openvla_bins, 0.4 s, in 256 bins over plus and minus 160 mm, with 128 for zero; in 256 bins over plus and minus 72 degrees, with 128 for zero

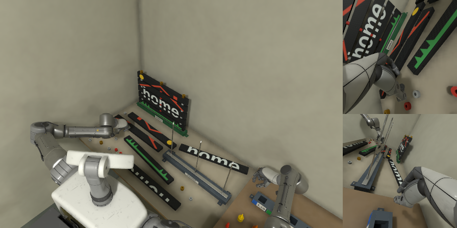R 450 365 1304, -25 63 74, -48 -74 47, 4, tips 16 36 135, 17 65 136, 7 47 80, -11 43 71. L -336 121 1649, -26 51 82, -83 32 -46, 17, tips 16 -27 122, 18 -74 124, 7 -47 80, -11 -43 71. Base. Camera 1270, 4 -73 -68

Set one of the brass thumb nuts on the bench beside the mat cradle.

128 128 128 128 128 128 10 128 128 128 128 128 128 128 128 128 128 128 128 75 89 165 134 116 118 41 128 128 128 128 128 128 128 128 128 128 128 128 128 128 128
